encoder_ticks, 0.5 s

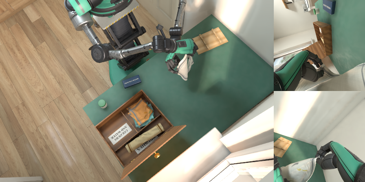R joints 71 10 -47 76 68 -64 -15, 576 108 1157, 15 28 -95, 42 85 32, 0, tips 15 46 122, 24 56 124, 6 52 123, -10 43 56, -22 41 51. L joints 37 43 -55 106 36 -23 -57, 560 56 973, 90 -5 -43, 6 100 1, 12, tips 15 -34 124, 24 -61 125, 6 -62 125, -10 -40 66, -21 -39 59. Torso joints 337. Base. Camera 960 -348 2203, -34 11 -93, 58 81 -12
2851,2158,1508,2908,2826,1319,1878,0,15,46,122,24,56,124,6,52,123,-10,43,56,-22,41,51,2464,2539,1424,3252,2455,1786,1396,12,15,-34,124,24,-61,125,6,-62,125,-10,-40,66,-21,-39,59,337,0,0,2048

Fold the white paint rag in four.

2851,2158,1508,2908,2826,1318,1878,0,17,58,117,22,48,122,5,48,121,-10,43,56,-21,41,51,2464,2539,1424,3252,2455,1785,1396,8,15,-36,125,23,-58,126,6,-57,126,-11,-40,66,-20,-39,60,337,0,0,2048
